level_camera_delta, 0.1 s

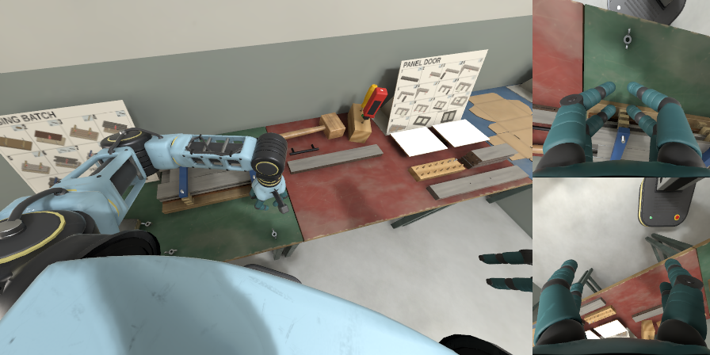R 439 329 6, 0 100 0, -96 0 27, 112, tips 19 -66 131, 19 66 131, -19 66 131, -19 -66 131. L 6 500 230, -1 100 1, -91 0 -41, 14, tips 19 15 131, 19 -15 131, -19 -16 131, -19 15 131. Base. Head 16 58. Camera 620, 0 85 53, 100 0 0

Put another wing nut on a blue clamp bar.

R500500500i500500500r500500500 L516530444499512499499t500500500i500499500m500499500r500500500
